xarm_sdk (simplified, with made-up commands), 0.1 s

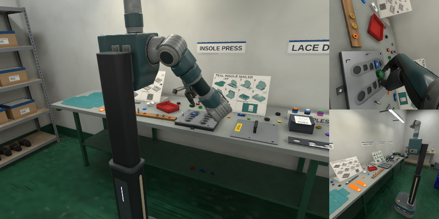R 529 -71 146, 25 -28 -93, 75 66 0, 10, tips 15 29 124, 15 63 125, 7 45 62, -10 43 56, -22 42 50. Base. Camera -677 -545 603, 81 47 -35, 48 -87 -4
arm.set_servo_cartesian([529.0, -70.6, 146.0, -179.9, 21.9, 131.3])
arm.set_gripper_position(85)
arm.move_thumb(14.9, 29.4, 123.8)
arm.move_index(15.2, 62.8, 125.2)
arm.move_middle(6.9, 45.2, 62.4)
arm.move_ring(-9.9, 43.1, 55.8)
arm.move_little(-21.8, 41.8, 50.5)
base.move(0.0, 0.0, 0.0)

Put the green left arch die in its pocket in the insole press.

arm.set_servo_cartesian([532.1, -67.4, 141.5, -180.0, 21.8, 128.3])
arm.set_gripper_position(0)
arm.move_thumb(16.1, 45.9, 119.0)
arm.move_index(17.9, 46.7, 120.0)
arm.move_middle(6.9, 45.2, 62.3)
arm.move_ring(-10.0, 43.3, 55.7)
arm.move_little(-21.5, 41.9, 50.4)
